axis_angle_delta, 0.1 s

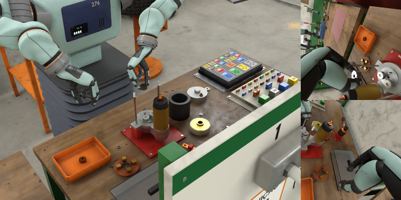R 446 -218 252, 0 0 -100, 76 65 0, 14, tips 12 21 105, 13 58 105, 5 37 62. L 402 -2 187, 42 1 -91, -1 100 0, 8, tips 13 -25 104, 13 -54 105, 5 -37 53. Base. Camera 1133 -520 795, -64 48 -60, 62 79 -3

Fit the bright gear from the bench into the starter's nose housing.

right position: 0.0 0.1 0.0; gripper: 1.5; thumb: 0.0 0.0 0.0; index: 0.0 0.0 0.0; middle: 0.0 0.0 -0.1
left position: -0.1 -0.2 -4.7; rotation: -0.99 0.16 -0.01 0.3; gripper: 0.0; thumb: 0.0 -0.8 -0.2; index: 0.1 0.7 -0.1; middle: 0.0 0.0 0.1
base: 0.0 0.0 0.0
